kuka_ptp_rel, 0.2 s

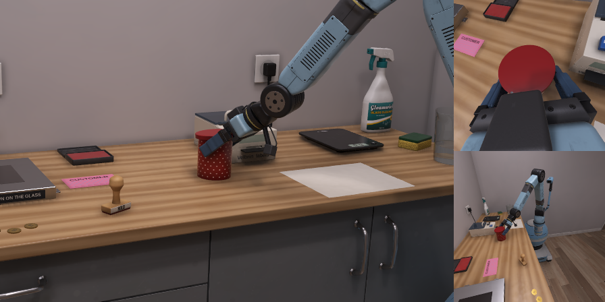R joints 30 22 -23 123 6 -12 6, 578 -533 77, 38 -66 -65, -87 -50 0, 94. Camera 1418 1057 548, -46 -85 -26, -88 47 4

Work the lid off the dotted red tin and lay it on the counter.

PTP_REL {A1 0.18, A2 -1.36, A3 -0.06, A4 -2.69, A5 -0.54, A6 10.95, A7 -0.53}
